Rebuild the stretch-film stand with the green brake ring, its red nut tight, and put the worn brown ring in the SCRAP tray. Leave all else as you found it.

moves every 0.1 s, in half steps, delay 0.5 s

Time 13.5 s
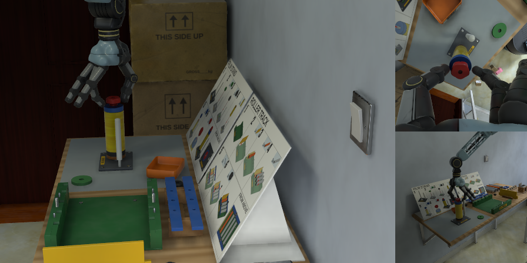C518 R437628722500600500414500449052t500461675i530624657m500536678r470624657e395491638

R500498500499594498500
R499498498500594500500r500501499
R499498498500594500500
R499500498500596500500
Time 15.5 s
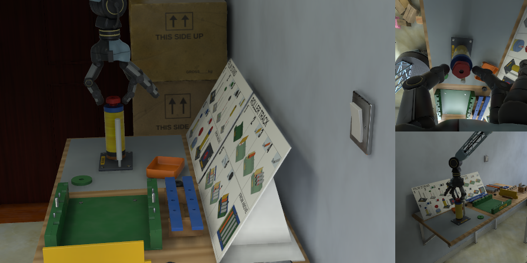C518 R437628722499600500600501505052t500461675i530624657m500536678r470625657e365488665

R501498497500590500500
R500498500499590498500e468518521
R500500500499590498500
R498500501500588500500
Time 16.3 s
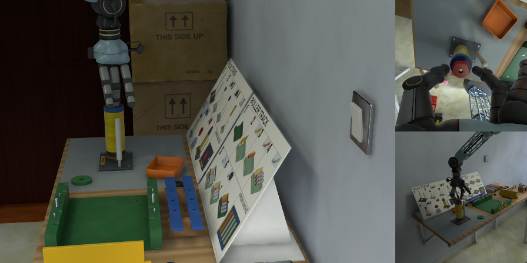C518 R437628721500600500522500403052t500461675i530624657m500536678r470625657e354494674

R498500501500560500500t500504500m500496500
R500498500500538500500t500504500m500496500e485520509
R503498498500516500500t500504500m500496500
Rt500500501m500499500
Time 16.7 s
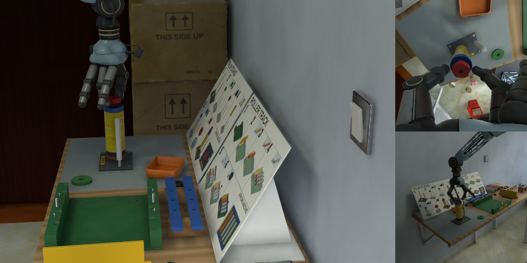C518 R437628721500600501457501410050t500462675i530624657m500535678r470625657e348498677

R499500498t500507498i500497503m500487496r500496503
Rt500515495i500494505m500474491r500493506
R500500500500494500500t500520493i500493506m500468488r500493506
R502498499500472500500i500492506r500492506
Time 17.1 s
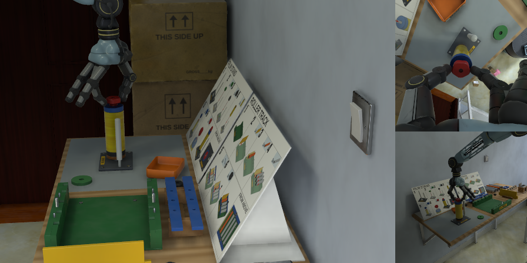C518 R437628722500600500423500437042t500466675i530624657m500531678r470625657e341506682

R502498499500448500500t500520494i500492506m500469488r500492506
R501500497500430500500i500492506r500492506e538454475
R499498498500418500500i500492505r500492505e548444467
R502498499500412500500i500492505r500492505
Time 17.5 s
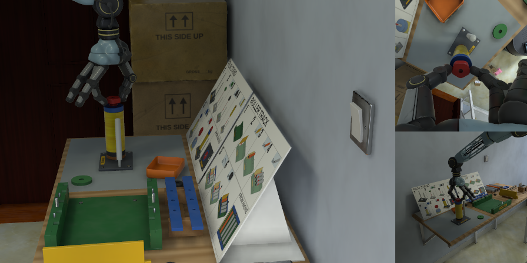C518 R437628722500600500420500440038t500468675i530622659m500529677r470621659e341506682

R500498500500412500500i500492505r500492505
R500498500500412500500i500492505r500492505
R500500500500412500500i500491504r500493504
R500498500500410500500
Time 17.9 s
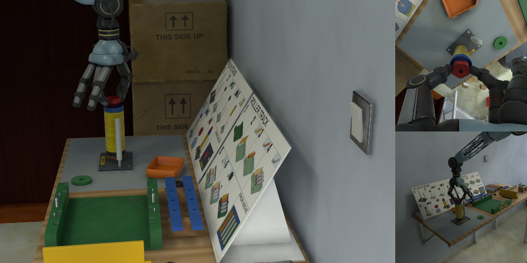C518 R437628722500600500445500416036t500469675i530612666m500528677r470612667e345501680

R500498500500410500500i500495502
R500500500500410500500e523486484
R500500500500410500500
R500500500500408500500
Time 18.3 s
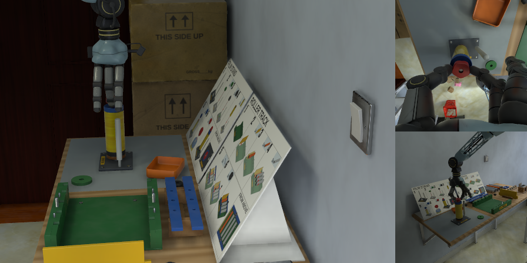C518 R437628722500600500509500400036t500469675i530603673m500528677r470602673e352495675

R500500500500406500500
R500500500500406500500
R500500500498406501500e524494481
R500500500498406501500
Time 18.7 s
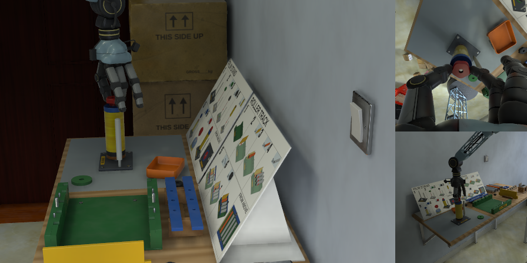C518 R437628721500600500563500422036t500469675i530596675m500528677r470598675e357491671

R497500499500406500500
R497500499501406502500
R497500499499406503500
R497500499498404501500
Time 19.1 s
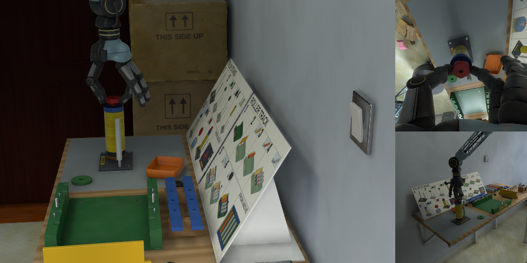C518 R437628722500600500600500490036t500469675i530595676m500529677r470598675e364488666

R497500499500402500500
R496500498500402500500e526496477
R496500498500402500500
R496500498498402501500
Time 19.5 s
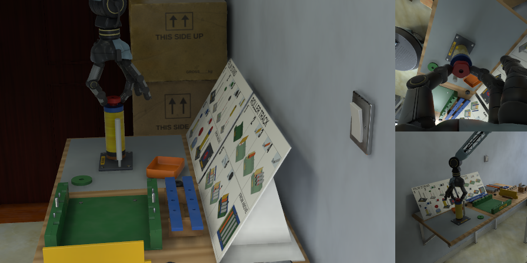C518 R437628722500600500586500550036t500469675i530595676m500529677r470598675e369486661

R496500498498402501500
R496502498498402501500
R496502498498404501500
R498502497499406503500e525506476
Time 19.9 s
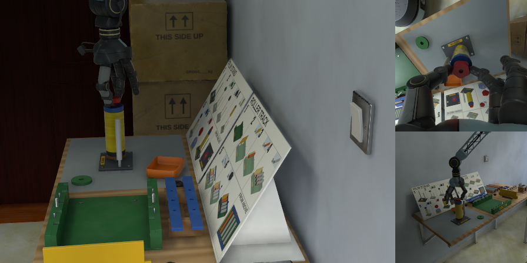C518 R437628722500600500522500598036t500469675i530595676m500529677r470598675e376485656

R497502495501406502500
R497502495500406500500
R497502495498406501500
R498502497498406501500
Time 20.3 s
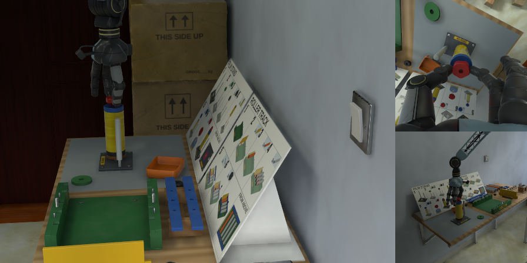C518 R437627722501600500458501591036t500469675i530595676m500529677r470598675e382486650

R498502497500406500500
R497502495500406500500t500511497m500482495r500499500
R498502497500408500500t500501500m500498500r500499500
R498502497500410500500t500499500m500501500r500501500
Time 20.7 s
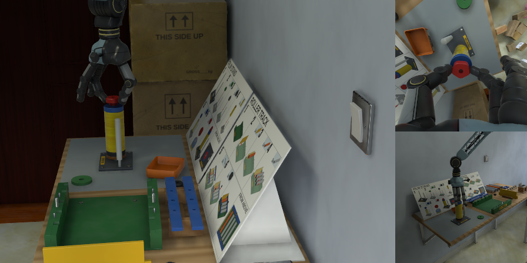C518 R437627722501600500405500533036t500469675i530595676m500528677r470598675e388487645

R500502496500428500500r500501500
R499504498498452501500
R499502498498476501500t500499500m500501500
R499500498500492500500t500496500m500505500
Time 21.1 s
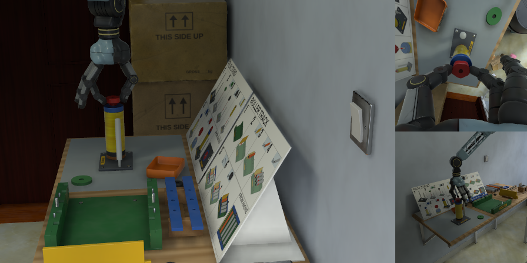C518 R437627722501600500407501463037t500468675i530595676m500528677r470598675e393489639

Rt500494500i500514493m500508500r500513492
Rt500494500i500517491m500506500r500519488
R500500500500502500500t500497500i500517490m500503500r500520487
R500500500500524500500t500499500i500516489r500513490
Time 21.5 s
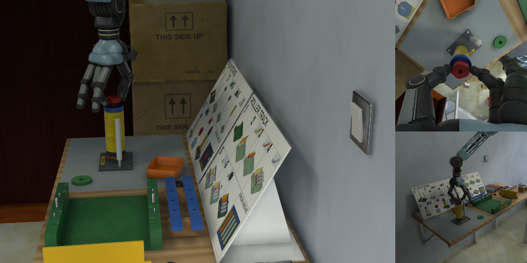C518 R437627722501600500440500420040t500466676i530595676m500530678r470598675e398492635

R500498500500552500500t500501500i500513490r500508493
R500498500500574500500i500509493e478486522
R500498500502584499500r500503497
R500498500502590499500i500504496r500503497
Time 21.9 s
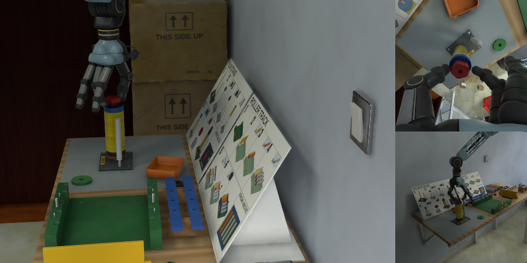C518 R437627721501600500443500418052t500461676i530606671m500536678r470609669e398492634

R499498498500592500500i500503497
R499500498500594500500r500507494
R500498500500594500500i500504496
R500498500500594500500i500504496r500505496
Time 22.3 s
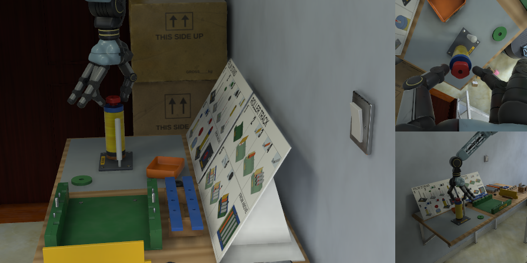C518 R437628722500600500419500442053t500461676i530621660m500537678r470619662e395491637

R500498500500594500500r500503497e467492531
R499500498500596500500
R499498498500598500500
R501498497500598500500
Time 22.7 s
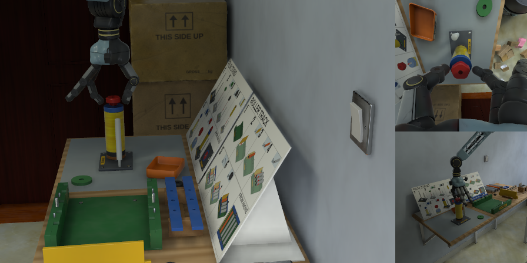C518 R437628722500600500400500499052t500461676i530622659m500537678r470618663e390488642

R502498499500596500500
R500500500500598500500
R498500501500598500500
R500498500500598500500
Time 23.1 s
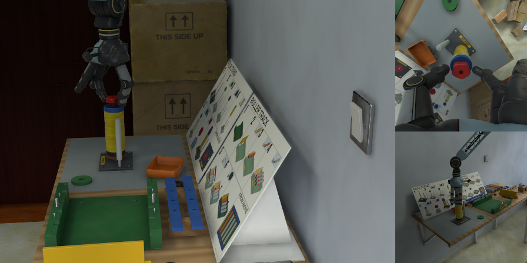C518 R437628722500600500430500572052t500461676i530622659m500537678r470624657e384486648

R500498500500598500500
R497500499500598500500e465504531
R499500498500596500500
R500498500500594500500
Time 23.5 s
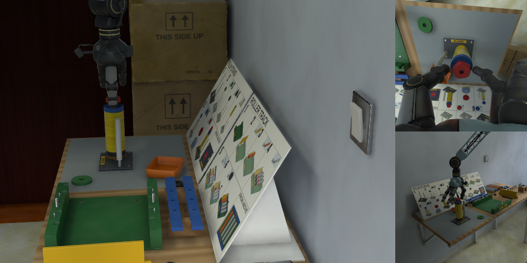C518 R437628722500600500497500600052t500461676i530622659m500537678r470625657e378485653

R502500499500594500500
R499500498500594500500
R499500498500594500500
R498498501500592500500
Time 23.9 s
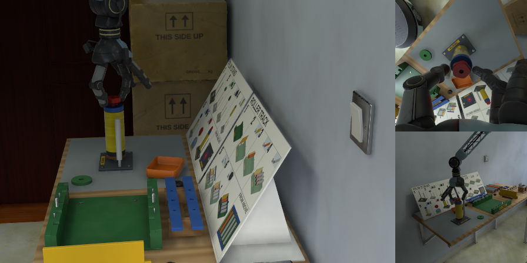C518 R437628722499600500566501575052t500461676i530622659m500537678r470625657e372486659

R500498500499592498500e464512526
R500498500499594498500
R498500501502592499500
R499500498502590499500
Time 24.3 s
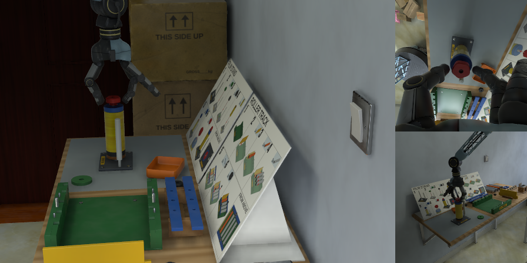C518 R437628721499600500599501513052t500461676i530622659m500537678r470625657e366487664

R501500497500590500500e471518522
R500500500500590500500
R498500501500590500500
R499500498500588500500
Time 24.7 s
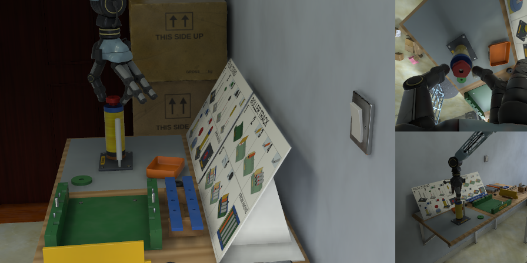C518 R437627722499600500588500453052t500461676i530622659m500537678r470625657e359490669

R502498499500588500500
R500498500500588500500t500502500i500503497m500498500e474522518
R500500500500586500500t500505500m500496500
R499502498500586500500m500496500e455548530
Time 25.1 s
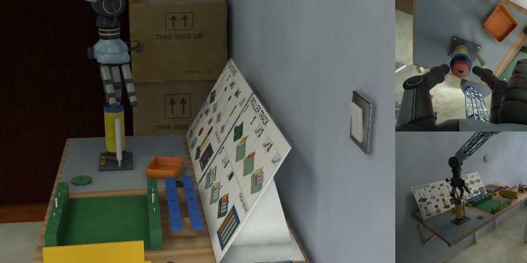C518 R437627721500600501538501407052t500461676i530622659m500537678r470625657e354493674

R500500500500576500500t500505500i500503497m500496500e451556532
R497500502500558500500t500505500m500496500
R500498500500536500500t500505500m500496500
Rt500499500m500496500
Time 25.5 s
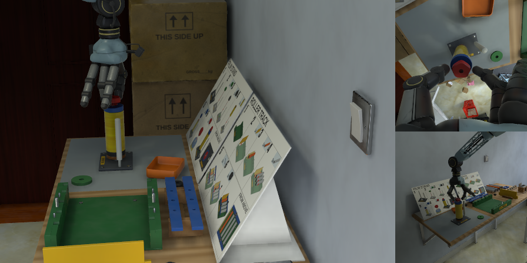C518 R437627722500600500463500407052t500461676i530622659m500536678r470625657e349497677

R501500497499502498500t500504499m500495499r500499501
Rt500512497i500501499m500483495r500494505
Rt500520494i500497503m500472490r500493506
R499500498500484500500t500522492i500493505m500470488r500492506
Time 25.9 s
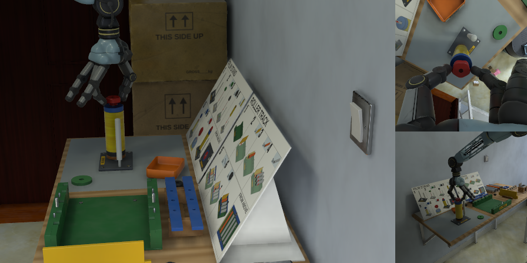C518 R436627722500600500419500441042t500467676i530621660m500532678r470625657e341506682

R499500498500456500500t500522492i500492506m500469488r500492506e508494498
R501500497500434500500i500492506r500492506e522474487
R500500496500420500500i500492505r500492505e545448470
R501498497500414500500t500521493i500494504r500492505
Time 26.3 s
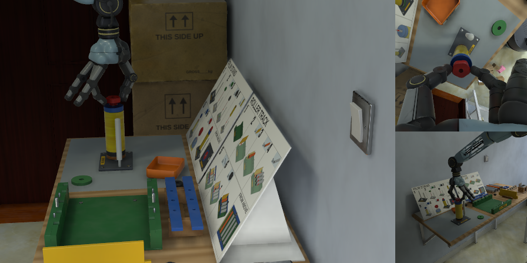C518 R437628722501600500416500446039t500468676i530620661m500530678r470623658e341506683

R501498497500412500500r500492505
R501498497500412500500i500496502r500492505
R502500499500412500500i500497502r500492505
R502500499500412500500i500497502r500492504
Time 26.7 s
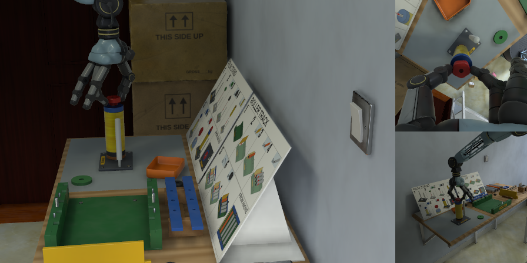C518 R437628722501600500434500425037t500469675i530612667m500529677r470613666e343503681

R502498499500410500500i500497501
R502500499500410500500i500499500
R502500499500408500500i500499500r500498501
R502500499500408500500i500497501e525488483
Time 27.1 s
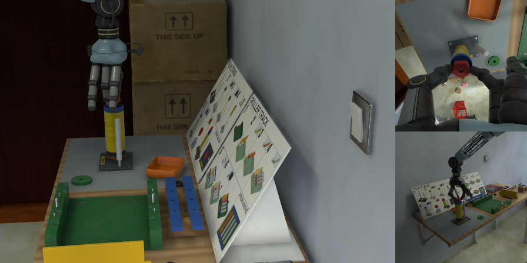C518 R437628722500600500494500400037t500469675i530605672m500529677r470604672e350495676

R503500501500408500500
R501500502500408500500i500496502
R500500500500406500500i500496502
R500500500500406500500
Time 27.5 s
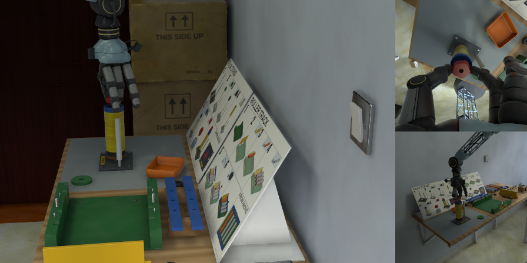C518 R437627722500600500551500414037t500469675i530601674m500529677r470596676e356491672

R501500502500406500500
R498500501498406501500e525496480
R498500501498406501500
R498500501500404500500
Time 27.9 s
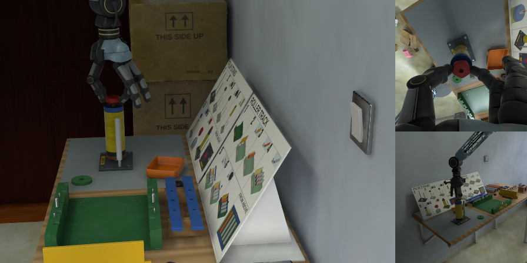C518 R437627721500600500594500466037t500469675i530598675m500529677r470595676e362488667

R497500499501402502500
R497500499500402500500
R497500499498402501500e524500478
R496500500498402501500
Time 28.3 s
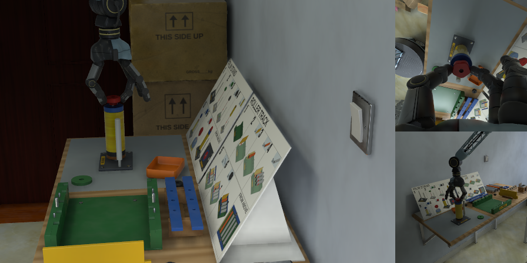C518 R437627721500600500593500536037t500469675i530595676m500529677r470595676e368486662

R495502499498402501500
R495502499501402502500
R495502499499402503500
R495502496498404501500
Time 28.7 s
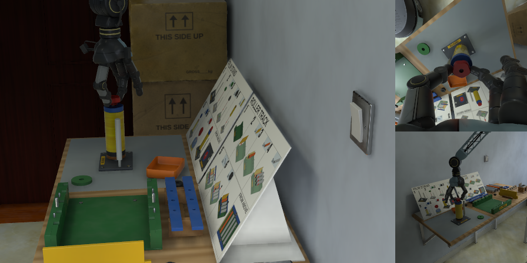C518 R437627722500600500537500593037t500469675i530595676m500529677r470595676e374485657

R495502496500406500500e523502479
R495502496500406500500
R495502496498406501500
R495502496498406501500
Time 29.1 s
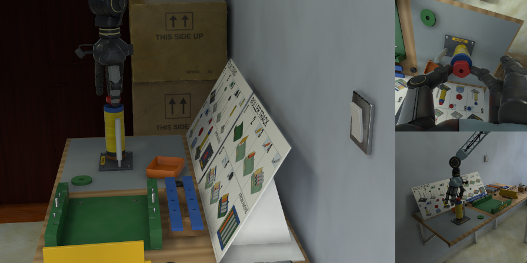C518 R437627722500600500464500593037t500469675i530595676m500529677r470595676e381485651

R495502496498406501500
R496502493500406500500t500519494m500471490
R497502495500406500500t500509498m500487497
R497502495498408501500t500500499m500500501
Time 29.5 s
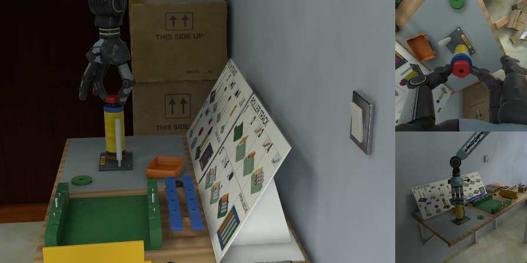C518 R437627722501600500411500546037t500469675i530595676m500529677r470595676e386486646

R497502495498414501500t500500499m500501500
R498504497500432500500t500500499
R498502497500454500500t500501500m500501499
R498500497500478500500t500499500m500502500
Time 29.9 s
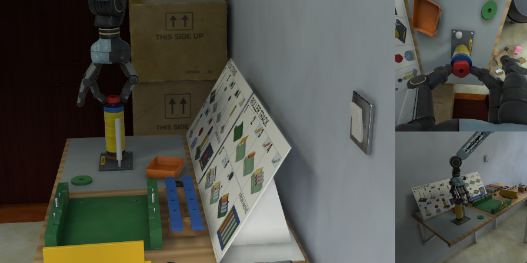C518 R437627722500600500401500486037t500469675i530595676m500529677r470595676e392488640

R499500498t500495500i500505497m500505500r500505497
Rt500494500i500517491r500517491
Ri500519489m500504500r500520488
R500500500500506500500t500498500i500517489r500516490
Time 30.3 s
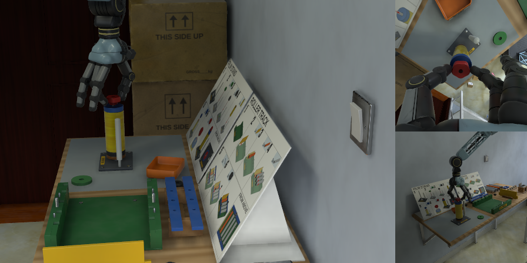C518 R437627722501600500434500424041t500467675i530595676m500531678r470595676e397491635

R499500498500528500500i500512491r500513490
R499498498500554500500i500510492r500510492
R500498500500576500500i500507494r500507494
R500498500500586500500e474486527
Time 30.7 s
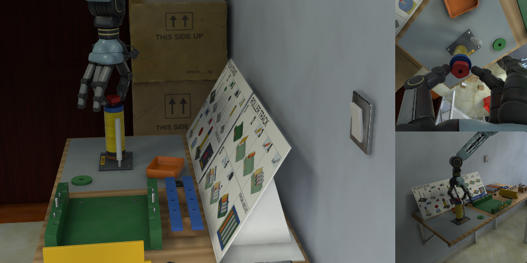C518 R437627722501600500442500418048t500463675i530601673m500534678r470601673e398492635

R500500500500590500500r500502498
R500498500502594499500
R502498499500594500500
R500498500500594500500
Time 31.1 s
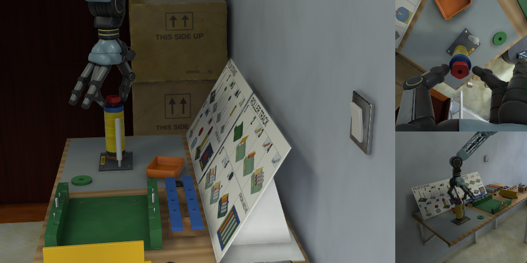C518 R437627722500600500427500432052t500461675i530620661m500536678r470620661e396491636

R500500500500594500500
R499498498500594500500
R499498498500596500500
R499498498499598498500e462492534
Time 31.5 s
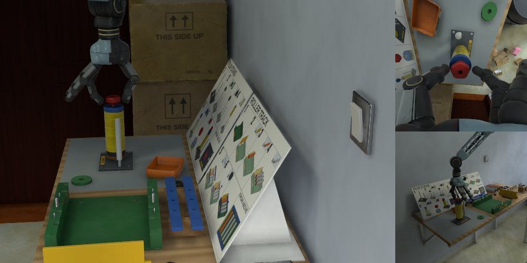C518 R437627722500600500400500494052t500461675i530624657m500536678r470624657e391488641

R500500500500598500500
R500498500500598500500
R502498499500598500500
R500498500500596500500
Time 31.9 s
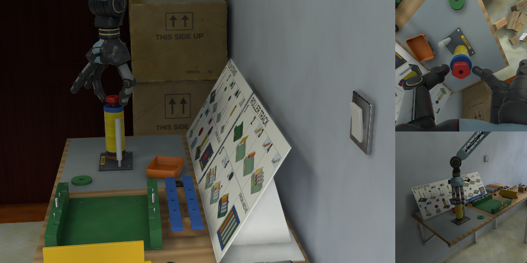C518 R437627722500600500421500561052t500461675i530624657m500536678r470624657e386486646

R498500501500596500500
R499500498500598500500
R499498498500598500500e465504531
R499498498500596500500
